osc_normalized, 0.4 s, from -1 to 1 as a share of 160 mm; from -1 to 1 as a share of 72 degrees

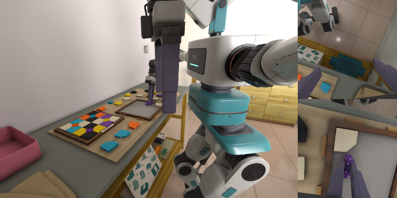R 337 -287 846, 15 28 -95, 47 83 32, 15. L 321 299 1082, 0 0 -100, 0 100 0, 128. Base. Camera 361 590 1180, -2 -94 -34, -100 3 -4

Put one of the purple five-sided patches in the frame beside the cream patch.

[0.006, 0.015, -0.029, -0.142, 0.078, 0.002, 0.80, 0.000, 0.000, 0.000, 0.000, 0.000, 0.000, -1.00, 0.000, 0.000, 0.000]
